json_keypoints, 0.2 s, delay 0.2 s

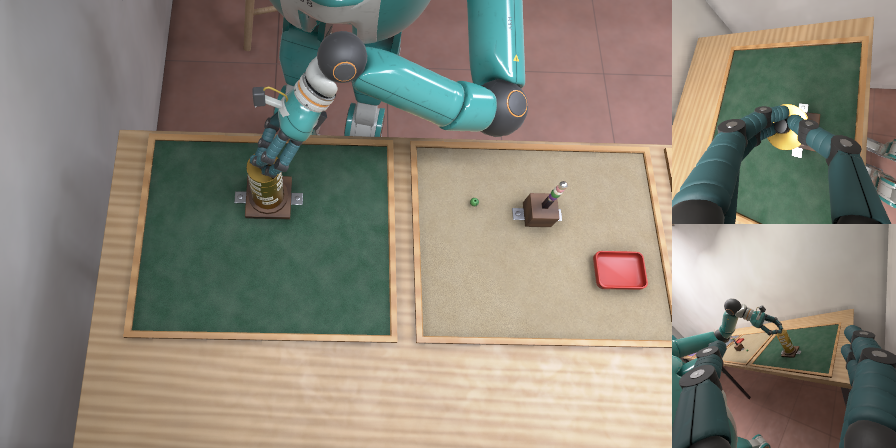R 250 -360 314, 72 69 -7, 63 -70 -33, 126, tips 0 -75 146, 12 74 147, -12 74 147. L 496 -20 160, 44 -44 -78, -89 -34 -31, 4, tips 0 12 145, 12 -2 145, -12 -16 147. Base. Camera 928 184 1122, -34 -5 -94, -25 97 3
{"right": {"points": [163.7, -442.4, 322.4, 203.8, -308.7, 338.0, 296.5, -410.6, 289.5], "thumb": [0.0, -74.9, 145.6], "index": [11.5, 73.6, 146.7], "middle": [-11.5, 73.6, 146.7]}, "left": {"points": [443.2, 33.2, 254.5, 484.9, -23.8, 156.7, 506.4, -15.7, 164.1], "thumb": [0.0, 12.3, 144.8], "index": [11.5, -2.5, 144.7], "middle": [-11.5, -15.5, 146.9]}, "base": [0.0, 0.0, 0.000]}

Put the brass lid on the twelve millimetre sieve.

{"right": {"points": [163.7, -442.4, 322.3, 203.8, -308.7, 337.9, 296.5, -410.7, 289.4]}, "left": {"points": [443.2, 33.1, 256.1, 483.9, -24.2, 157.9, 507.3, -15.3, 166.0], "thumb": [0.0, 14.2, 144.6], "index": [11.5, -4.5, 144.7], "middle": [-11.5, -17.4, 146.8]}}
